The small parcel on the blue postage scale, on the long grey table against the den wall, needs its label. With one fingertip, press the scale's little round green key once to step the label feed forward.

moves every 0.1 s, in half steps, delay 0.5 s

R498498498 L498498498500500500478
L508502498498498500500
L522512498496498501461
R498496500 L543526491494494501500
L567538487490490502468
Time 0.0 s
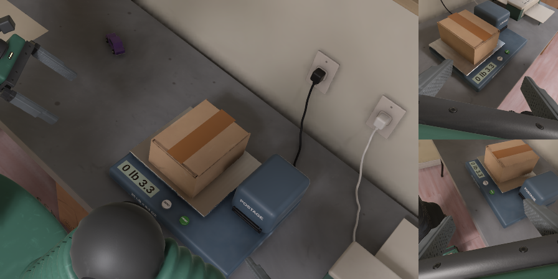C552 R542721348483563576584470544110e498625312 L461725445582556489483506402110e401623407

L584546479489490504500
L588550472487490505470
L589550464487488505500
L588550460489488504470
L587550456489488504500
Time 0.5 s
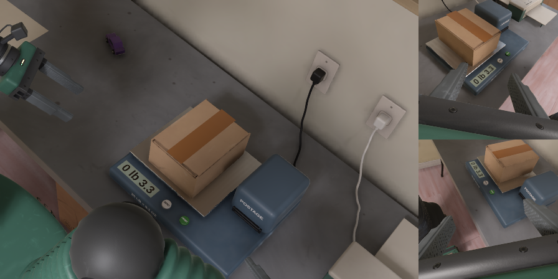C552 R542721348483563576584470544110e498625312 L471731443582557490487501401051e404625413

L585552454489488504500
L582552453489488504500
L580552451490488502500
L580554449490490502500
L578556450491490504500
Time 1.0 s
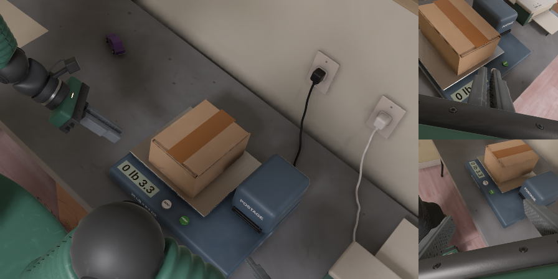C552 R542721348483563576584470544110e498625312 L496745434580559490496488401000e417632425

L574558450491490504500
L570560453490492502500
L561560459492492502500
L549558468495492503500
L534546477496494501500
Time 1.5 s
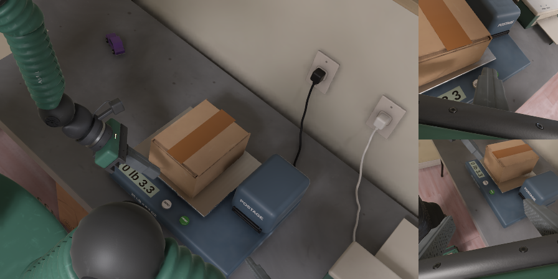C552 R542721348483563576584470544110e498625312 L518761421579561491506478403000e439645430

L520532486496496501500
L509516494
hold
L498498500
hold
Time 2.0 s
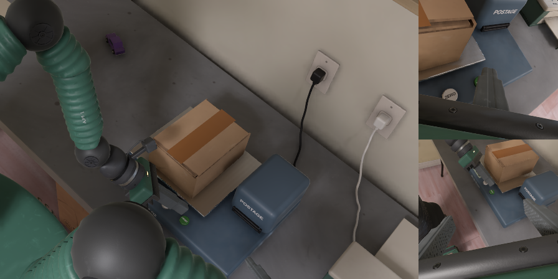C552 R542721347483563576584470544110e498625313 L534777411578562492513471405000e456661427

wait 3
L496494501
hold
hold
L498496500
L498498500
L498504500
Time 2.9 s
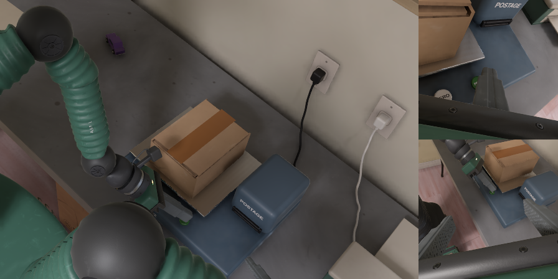C552 R542721348483563576584470544110e498625313 L535779410578562492514471405000e457663427

L498508500
L500508500
L500508500
L498508498
L496508499
L496506501
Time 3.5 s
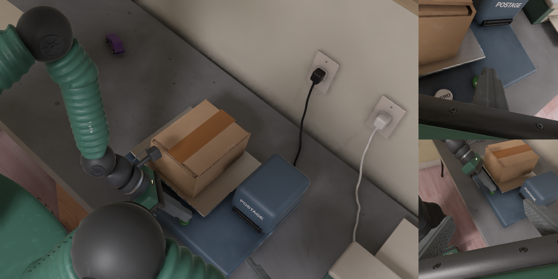C552 R542721347483563576584470544110e498625313 L535780410578562492514471405000e458664427

L496506501
L496508501
L496508501
L498496500500500500500
L498496500
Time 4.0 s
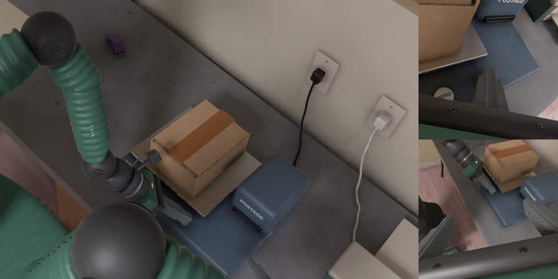C552 R542721347483563576584470544110e498625313 L535783410578562492514471405000e459667427

hold
hold
hold
hold
L498484500
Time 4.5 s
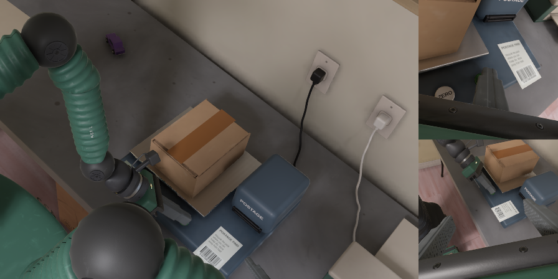C552 R542721348483563576584470544110e498625312 L535783410578562492513471405000e459667427

L498470500
L492466502
L488470500
L490480500500500500500
hold
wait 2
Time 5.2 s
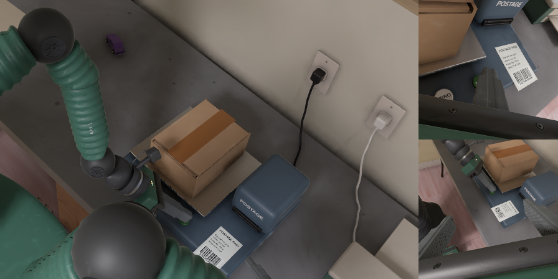C552 R542721348483563576584470544110e498625312 L535779410578562492513471405000e457663427

L488482500500500500533
L474464501500500500540
L458444504500500500540
L448432504500500500540
L446428505500500500540
L448434506500500500540
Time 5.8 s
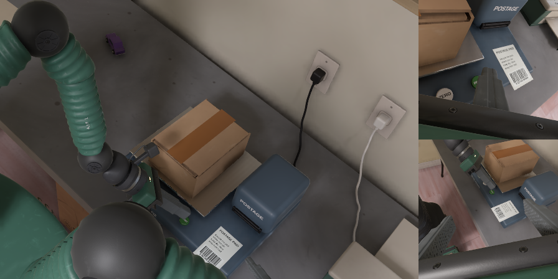C552 R542721348483563576584470544110e498625313 L533777411578562492514471405000e455659426

L460448504500502500540
L474464501500502500535
L486480501
hold
hold
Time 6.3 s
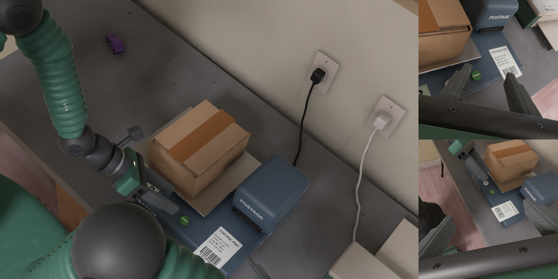C552 R542721347483563576584470544110e498625312 L520759412578562493514471405075e442643423

hold
hold
hold
hold
hold
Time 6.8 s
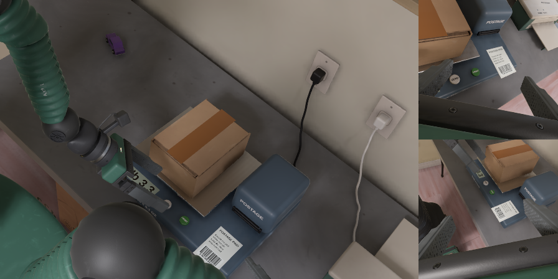C552 R542721348483563576584470544110e498625312 L517755412578562492513471405110e437639422

hold
hold
hold
hold
hold
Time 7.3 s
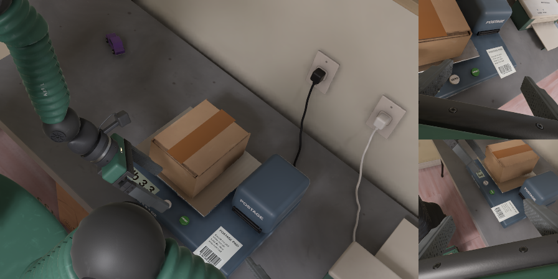C552 R542721347483563576584470544110e498625312 L517755412578562492513471405110e437639422

hold
hold
hold
hold
hold
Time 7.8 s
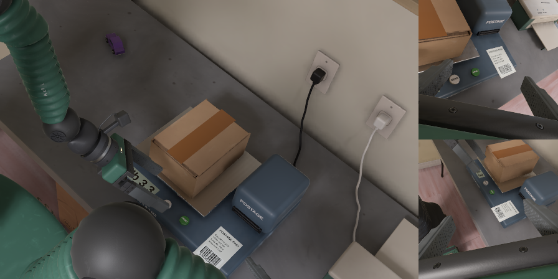C552 R542721348483563576584470544110e498625312 L517755412578562492513471405110e437639422

done
